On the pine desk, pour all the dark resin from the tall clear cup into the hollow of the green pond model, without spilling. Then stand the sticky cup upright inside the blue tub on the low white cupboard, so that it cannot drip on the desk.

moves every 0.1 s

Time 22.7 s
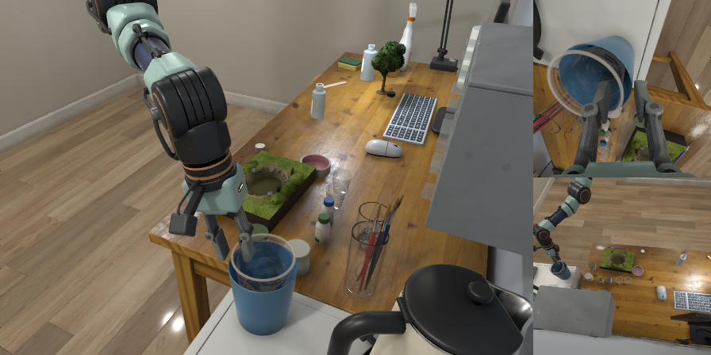C535 R488605357519598494405520524033e440533426

R498477500
R497469501500501500512
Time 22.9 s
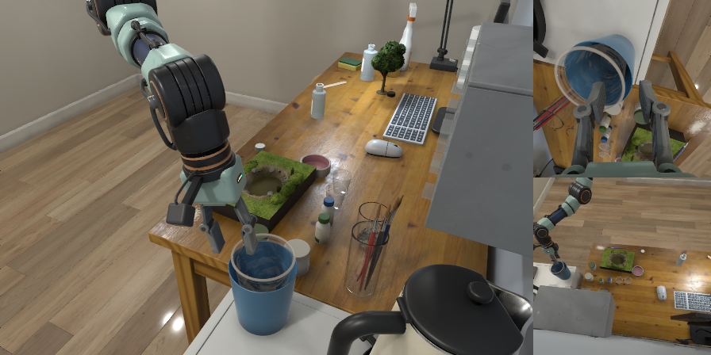C535 R487601357519598494405520524041e440534427

R496465501
R496465501500500500520
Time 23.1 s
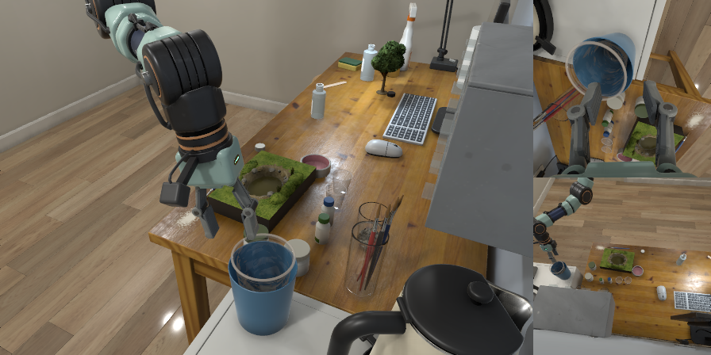C535 R486594357519598493405520525053e439536428

R497467500
R498473501501500500518
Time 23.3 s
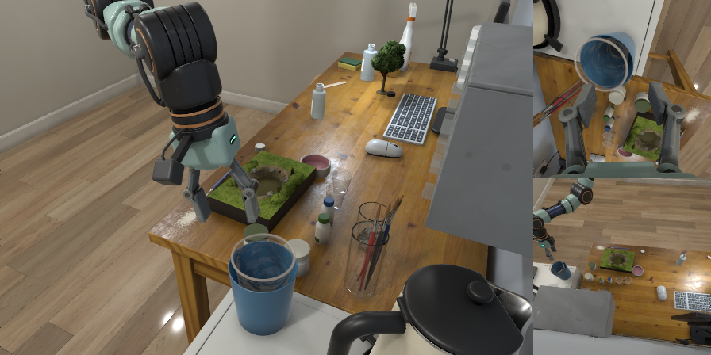C535 R486587357520598493405521525066e438536429

R498482501
R499489500
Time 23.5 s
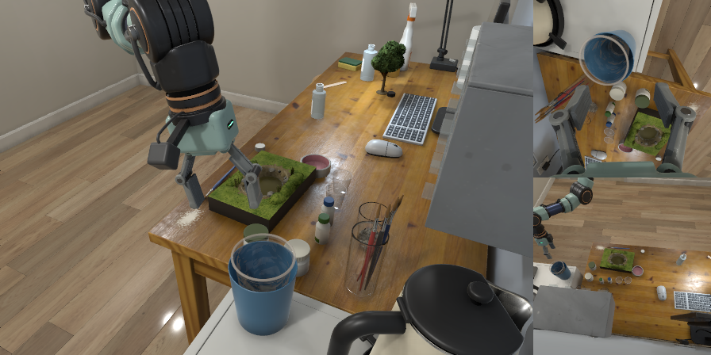C535 R485582357520598493405521525076e438536428

hold
hold
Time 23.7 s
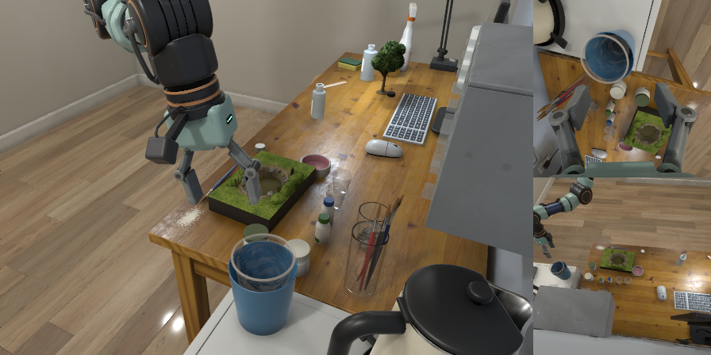C535 R485581357520598493405521525076e438536428

hold
hold
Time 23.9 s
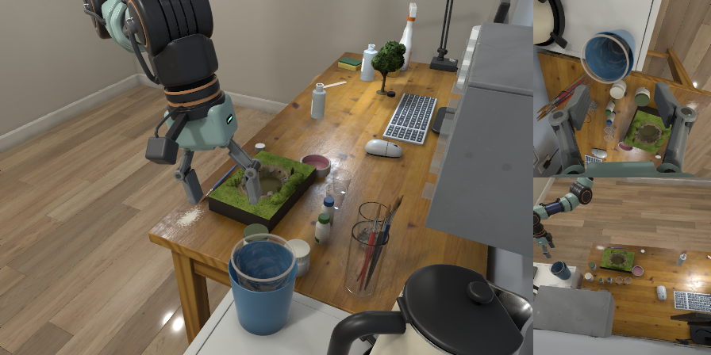C535 R485581357519598494405520525076e438536428

hold
hold
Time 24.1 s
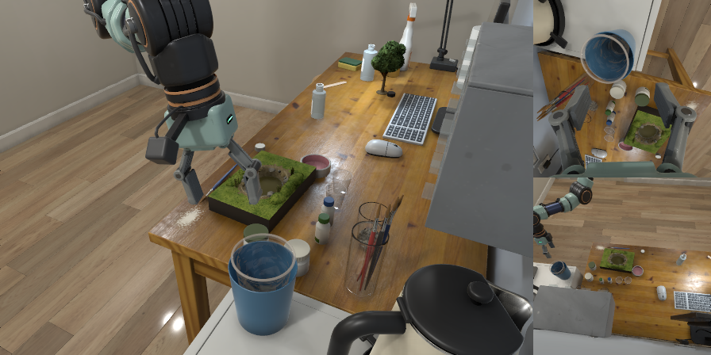C535 R485581357519598494405520525076e438536428

hold
hold
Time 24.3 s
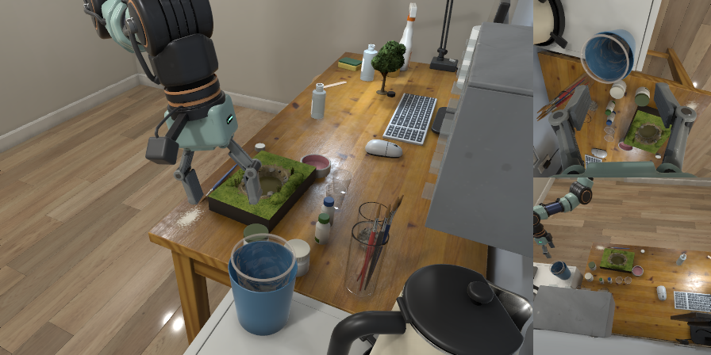C535 R485581357519598494405520525076e438536428

hold
hold
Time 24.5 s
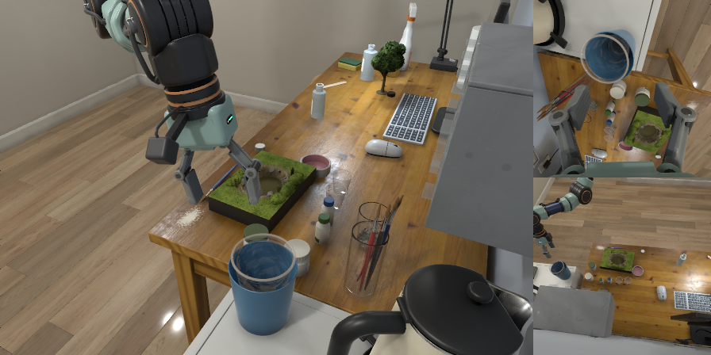C535 R485581357519598494405520525076e438536428

hold
hold
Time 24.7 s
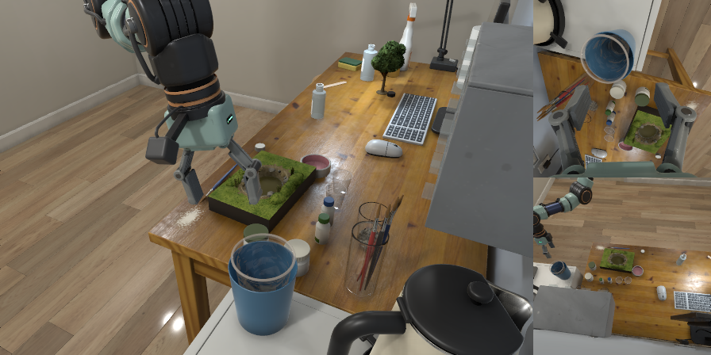C535 R485581357519598494405520525076e438536428

hold
hold
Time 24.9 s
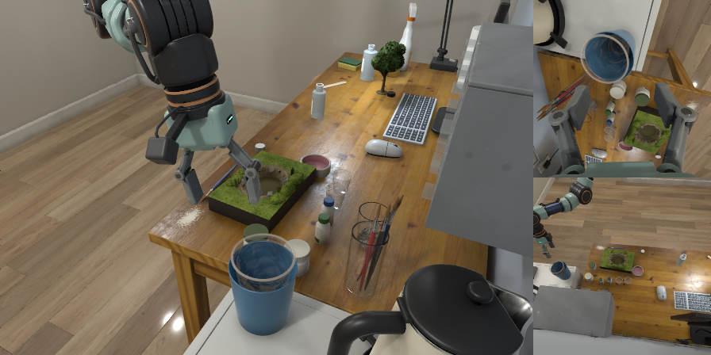C535 R485581357519598494405520525076e438536428

hold
hold
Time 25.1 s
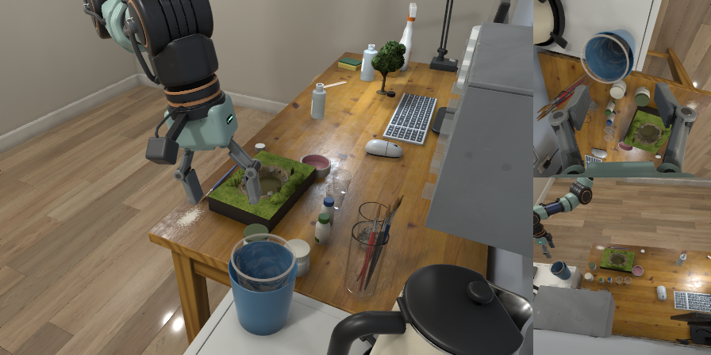C535 R485581357519598494405520525076e438536428

done
